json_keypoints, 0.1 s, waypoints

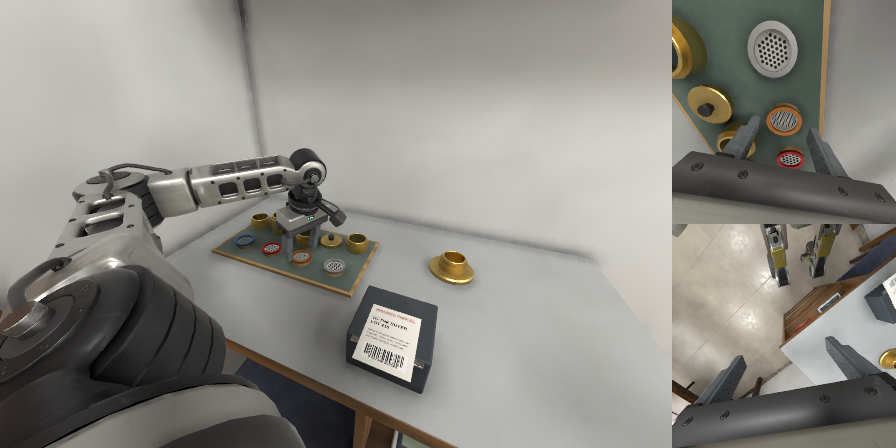R 306 -152 303, 0 0 -100, 0 100 0, 110. L 332 504 48, -3 20 -98, -99 -12 0, 66. Base. Head 52 29. Camera 96 71 388, 54 68 -49, 78 -62 0
{"right": {"points": [305.8, -152.4, 422.5, 305.6, -217.2, 302.4, 305.8, -87.2, 302.6]}, "left": {"points": [335.6, 480.8, 165.7, 290.0, 499.1, 48.2, 374.9, 509.5, 48.0]}, "base": [0.0, 0.0, 0.000], "head": [0.899, 0.511]}

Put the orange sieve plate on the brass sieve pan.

{"right": {"points": [305.7, -152.1, 422.6, 305.5, -217.0, 302.5, 305.7, -87.0, 302.7]}, "left": {"points": [336.0, 480.9, 151.4, 290.8, 498.9, 33.6, 375.7, 509.1, 33.7]}, "head": [0.882, 0.516]}
